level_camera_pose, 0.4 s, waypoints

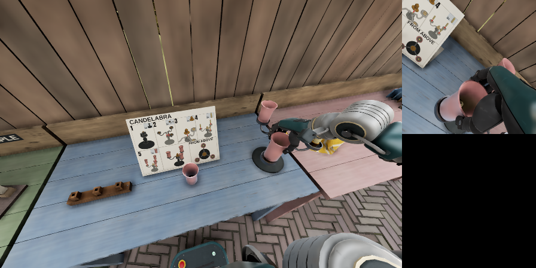R 282 383 304, 1 100 2, -32 -1 95, 54, tips 15 14 124, 22 82 125, 4 83 126, -13 76 122, -28 78 109. Base. Camera 662, 0 74 68, 100 0 0
R571596326501600502468499595054t500500500i500500500m500500500r500500500l500500500 B500500500

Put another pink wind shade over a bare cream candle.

R570596326501600502468499595039t501522497i498485498m500491499r500498499
